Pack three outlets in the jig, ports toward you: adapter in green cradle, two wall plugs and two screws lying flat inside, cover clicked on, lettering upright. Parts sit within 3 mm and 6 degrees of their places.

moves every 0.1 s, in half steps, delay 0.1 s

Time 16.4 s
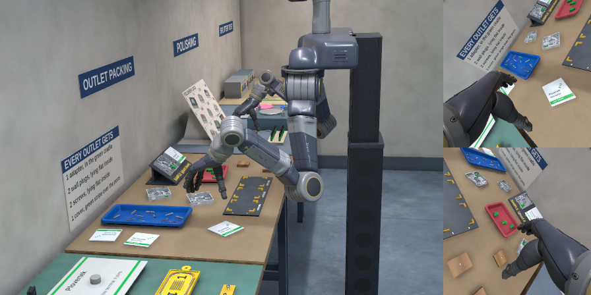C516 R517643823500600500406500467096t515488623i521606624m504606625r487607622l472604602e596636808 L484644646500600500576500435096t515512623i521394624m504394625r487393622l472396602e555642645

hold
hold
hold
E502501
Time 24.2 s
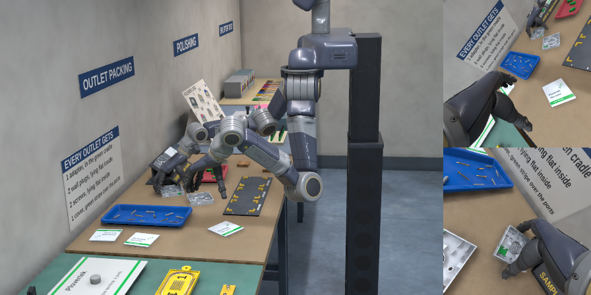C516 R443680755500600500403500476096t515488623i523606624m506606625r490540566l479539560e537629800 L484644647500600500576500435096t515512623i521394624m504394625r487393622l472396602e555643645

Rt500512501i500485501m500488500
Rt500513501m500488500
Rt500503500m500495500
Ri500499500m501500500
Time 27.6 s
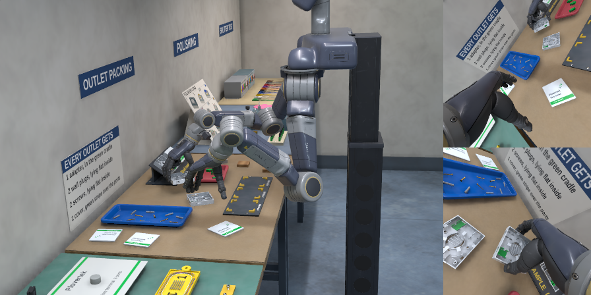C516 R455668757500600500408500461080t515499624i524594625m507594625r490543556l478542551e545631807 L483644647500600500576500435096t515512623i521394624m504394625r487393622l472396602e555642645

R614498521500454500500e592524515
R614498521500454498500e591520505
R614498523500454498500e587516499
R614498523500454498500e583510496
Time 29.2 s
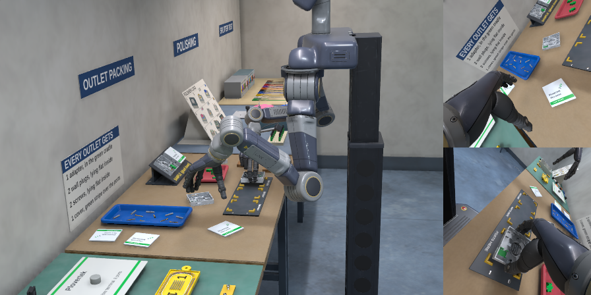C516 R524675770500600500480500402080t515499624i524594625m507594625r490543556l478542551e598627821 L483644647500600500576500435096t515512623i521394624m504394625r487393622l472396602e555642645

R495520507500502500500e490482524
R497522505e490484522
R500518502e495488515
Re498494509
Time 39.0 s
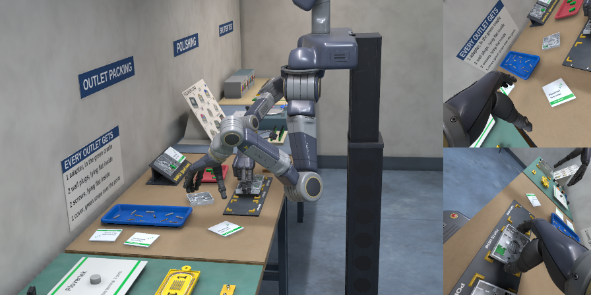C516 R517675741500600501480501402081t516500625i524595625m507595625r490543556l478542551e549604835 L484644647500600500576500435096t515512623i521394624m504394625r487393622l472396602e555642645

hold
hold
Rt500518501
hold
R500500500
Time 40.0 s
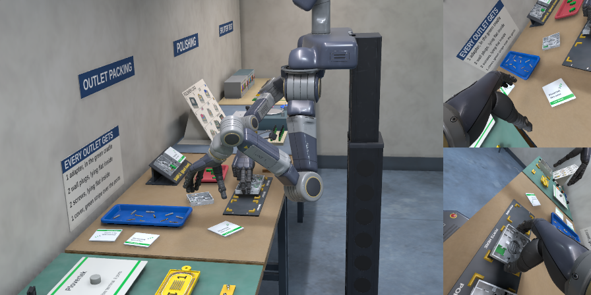C516 R516675741500600500480500402081t515500625i524595625m507595625r490543556l478542551e549604835 L484644647500600500576500435096t515512623i521394624m504394625r487393622l472396602e555642645

R502520500
R502516500
Rt499518501
hold
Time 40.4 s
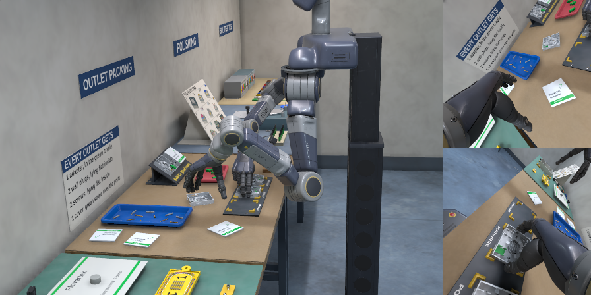C516 R516679741500600500480500402081t515500625i524595625m507595625r490543556l478542551e550606835 L484644647500600500576500435096t515512623i521394624m504394625r487393622l472396602e555642645

hold
Rt500513501i499493501m500494500
Rt500504500i500498500m500498500
Rt500499500i500501500m500501500
Rt500498500i500502500m500502500
Rt500497500i500503500m500503500
Rt500497500i500504500m500504500
R502500500t500492499i500508499m500509500r500499502l501498502
Rr500498506l500499503
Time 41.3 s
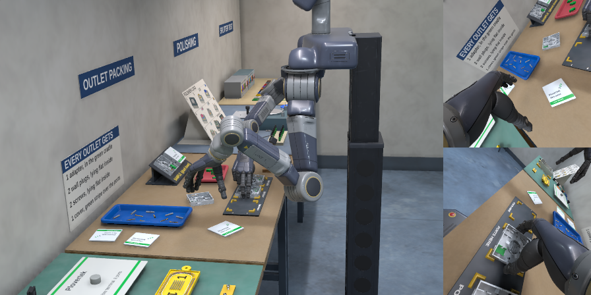C516 R516679741500600500480500402089t515495625i524600625m507599625r490543556l478542551e550606835 L484644647500600500576500435096t515512623i521394624m504394625r487393622l472396602e555642645

Rt500495499r500499504l501498505
Rl500499503
Rr500500502l501498503
Rl501499503
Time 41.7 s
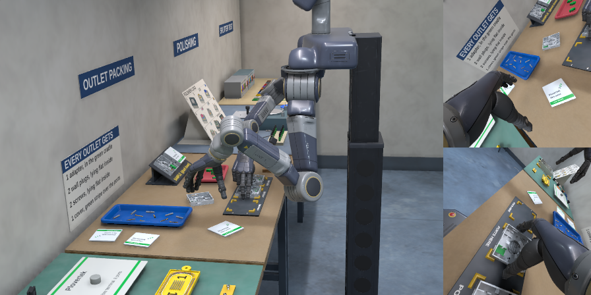C516 R516679741500600500480500402096t515488623i524606624m507607625r490541561l479539556e550606835 L484644647500600500576500435096t515512623i521394624m504394625r487393622l472396602e555642645

R502494500r500500502
R502470500r500500502l500500502
R498446500500506500500r500500502
R485448497500532500500
R468466492500562500500r500499501
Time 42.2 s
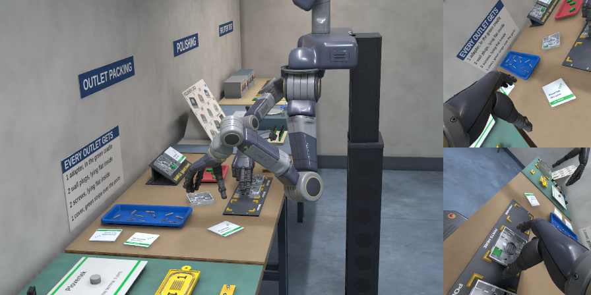C516 R516673741500600500478500402096t515488623i524606624m507607625r490541564l479539559e550604836 L484644647500600500576500435096t515512623i521394624m504394625r487393622l472396602e555642645

R457484488500578500500r500499501
R451494487500584500500r500499501
R449498487500588500500
R451498487500588500500
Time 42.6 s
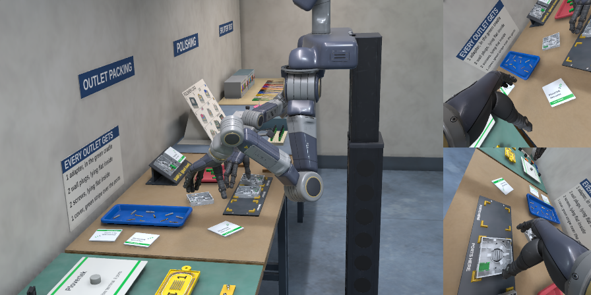C516 R507669739500600500431500427096t515488623i524606624m507607625r490540566l479539559e560621828 L484644647500600500576500435096t515512623i521394624m504394625r487393622l472396602e555642645

R451498487500586502500
R453500487500584502500
R461502489502574500500e500548382
R472506491502562498500e466516429
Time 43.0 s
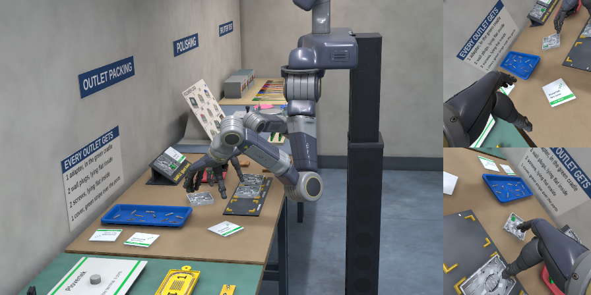C516 R495668736499600499401499484096t515488623i524606624m507607625r490540566l479539559e566641802 L484644647500600500576500435096t515512623i521394624m504394625r487393622l472396602e555642645

R472504493502556500500e436496461
R466502494502562502500e416486465
R464500491500568500500e408476457
R459498488498574500500e408470444
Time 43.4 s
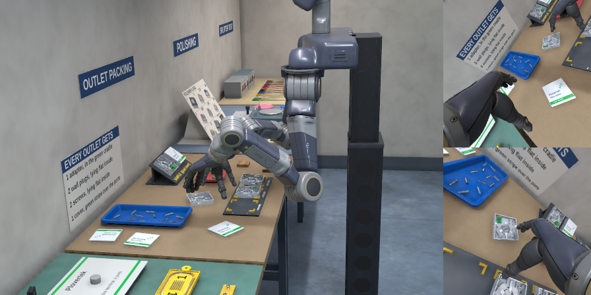C516 R486669735500600501407500538096t515488623i524606624m507607625r490540566l479539559e549640787 L483644647500600500576500435096t515512623i521394624m504394625r487393622l472396602e555642645

R455498486500580502500e411464432
R454498484500582502500e420458422
R455496486498582502500e434454419
R463498489498572500500
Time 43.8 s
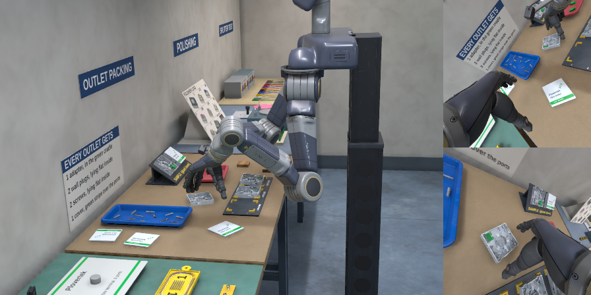C516 R477669732500600500439500579096t515488623i524606624m507607625r490540566l479539559e535634775 L483644647500600500576500435096t515512623i521394624m504394625r487393622l472396602e555642645

R472500493500554500500
R483500497500534500500
hold
hold
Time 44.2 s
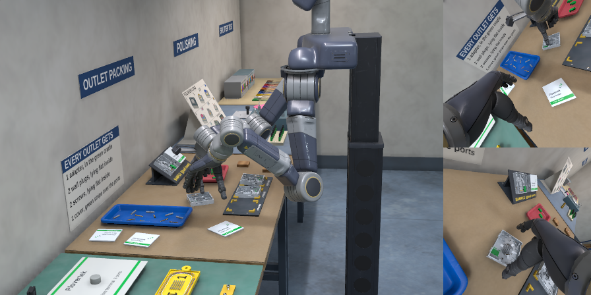C516 R470669730500600500479500598096t515488623i524606624m507607625r490540566l479539559e526625762 L483644647500600500576500435096t515512623i521394624m504394625r487393622l472396602e555642645

hold
hold
hold
hold
hold
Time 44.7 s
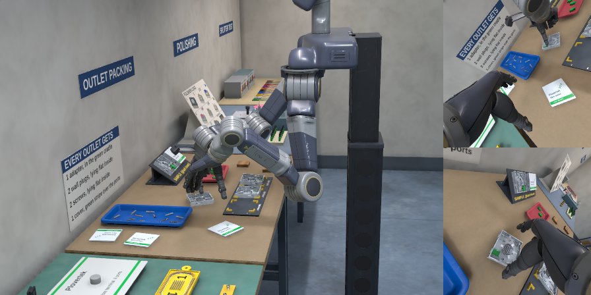C516 R470669730500600500479500598096t515488623i524606624m507607625r490540566l479539559e526626762 L483644647500600500576500435096t515512623i521394624m504394625r487393622l472396602e555642645

R503498504
hold
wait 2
R505520505500498500500
R506542509500494500500
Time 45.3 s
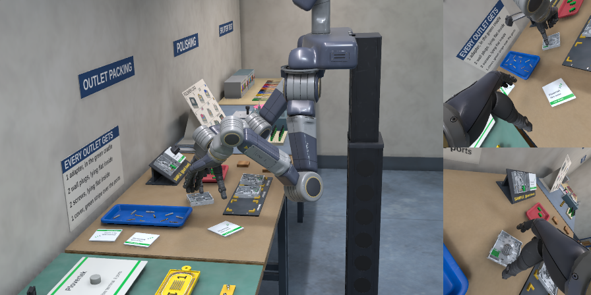C516 R470669730500600500478500598096t515488623i524606624m507607625r490540566l479539559e526626763 L484644647500600500576500435096t515512623i521394624m504394625r487393622l472396602e555642645

R506546509
R503540506
R502528502
R502516502
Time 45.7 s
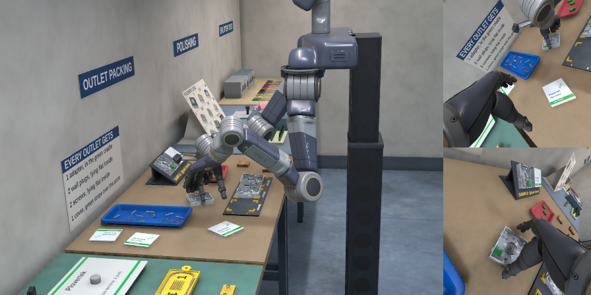C516 R471678732500600500476500597096t515488623i524606624m507607625r490540566l479539559e529628764 L484644647500600500576500435096t515512623i521394624m504394625r487393622l472396602e555642645

R502508502
R502502502
hold
Rt500504501i500496501m500496500
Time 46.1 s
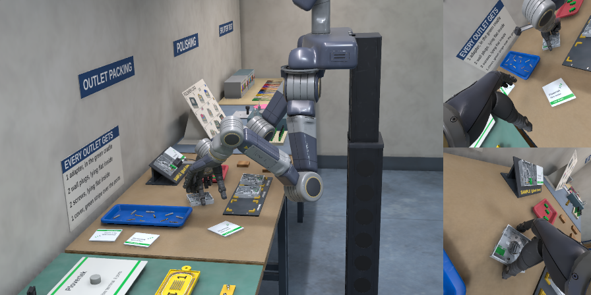C516 R471681732500600500476500597096t515488623i524606624m507607625r490540566l479539559e530629763 L484644647500600500576500435096t515512623i521394624m504394625r487393622l472396602e555642645

Rt500512501i500488501m500488500
Ri500487501m500488500
Rt500505500i500494500m500489500
Rt500499500i500502500m500495500
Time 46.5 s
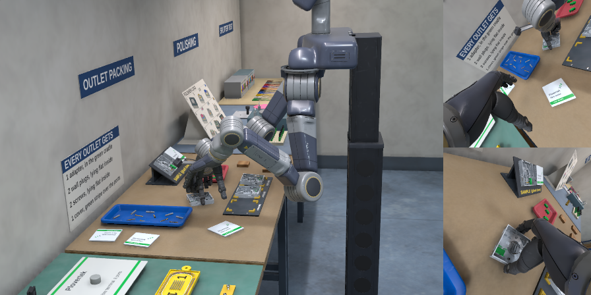C516 R471681732500600500476500597083t515497624i524595625m507595625r490540566l479539559e530629763 L483644647500600500576500435096t515512623i521394624m504394625r487393622l472396602e555642645

Rt500508501i500498500m500499500
Rt500517502i499494501m500497500r500500497l500501498
Rt500523501i499490501m500493500l501500497
Rt501519501m499491500r500500497l501501497
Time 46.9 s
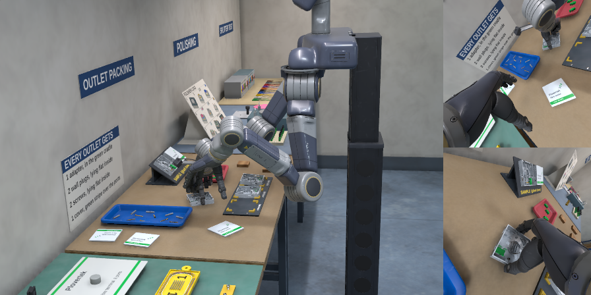C516 R471680732500600500476500597081t515499625i524595625m507596625r490540564l479539558e530629763 L484644647500600500576500435096t515512623i521394624m504394625r487393622l472396602e555642645

Rr500500497l501501497
Rr500500497
Ri500490501r500500497l500500498
Rr500500497l500500498
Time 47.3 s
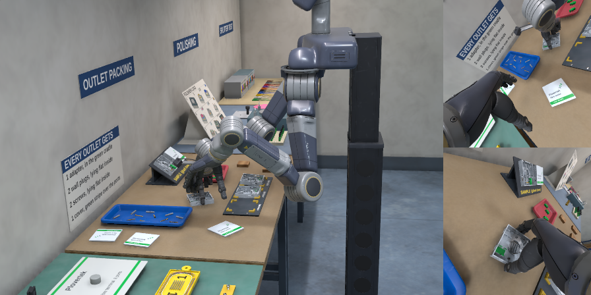C516 R471680732500600500476500597081t515500625i523595626m506595625r490540560l479540555e530629763 L484644647500600500576500435096t515512623i521394624m504394625r487393622l472396602e555642645

R502498502
R502490502r500501498l500501498
R502482502
R502472502
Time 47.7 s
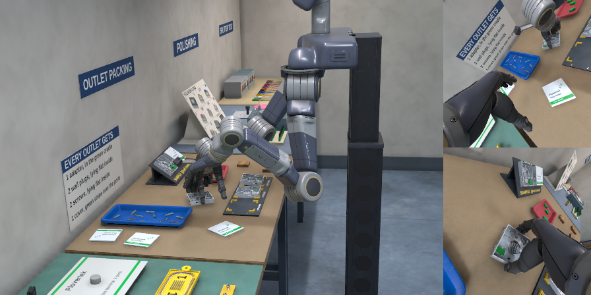C516 R471679732500600500476500597081t515500625i524595626m506595625r491540558l479541552e530629763 L483644647500600500576500435096t515512623i521394624m504394625r487393622l472396602e555642645

R502462502t500517501m500491500r499501499l500501499
R502454502
R500454502
R500470502r500502499
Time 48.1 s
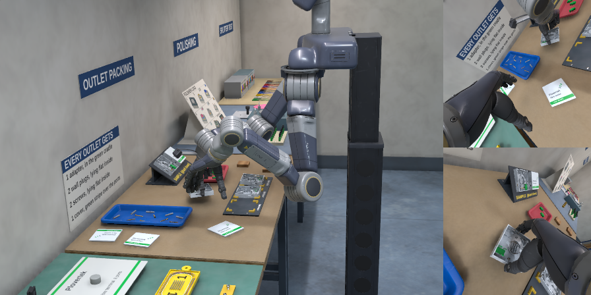C516 R471671732500600500476500597081t515499625i524595626m506595626r490541557l478542551e529628764 L484644647500600500576500435096t515512623i521394624m504394625r487393622l472396602e555642645

hold
hold
hold
R515498493500474500500e506510521
R528498486500448500500e520522541
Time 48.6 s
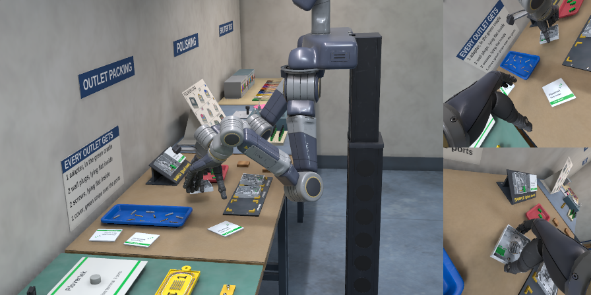C516 R471669732500600500476500597081t515499625i524595626m506595626r490543556l478542551e528627764 L483644647500600500576500435096t515512623i521394624m504394625r487393622l472396602e555642645

R539498482500428500500e535532552
R545496479500416500500e544534559
R548498476500410500500e551534564
R548498476500408500500e555530563
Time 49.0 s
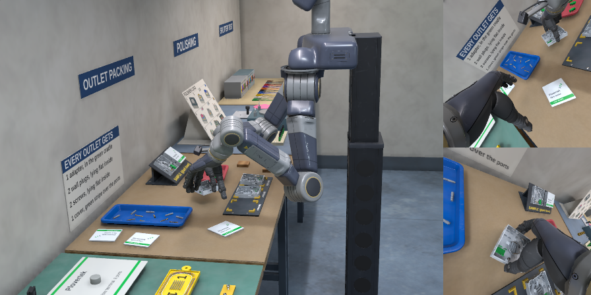C516 R479668727500600500425500567081t515499625i524595626m506595626r490543556l478542551e537635778 L484644647500600500576500435096t515512623i521394624m504394625r487393622l472396602e555642645

R548498476500408500500e560526560
R548498476500408500500e562520557
R548498476500408500500e557514554
R546496477500408500500e545506552
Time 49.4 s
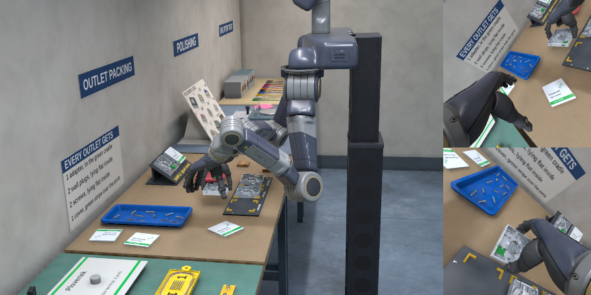C516 R490668722500600501400500502081t515499625i524595626m506595626r490543556l478542551e550640791 L484644647500600500576500435096t515512623i521394624m504394625r487393622l472396602e555642645

R546496477500408500500e521492555
R546498477500410500500e493476560
R546498477500410500500e469462563
R547500479500408498500
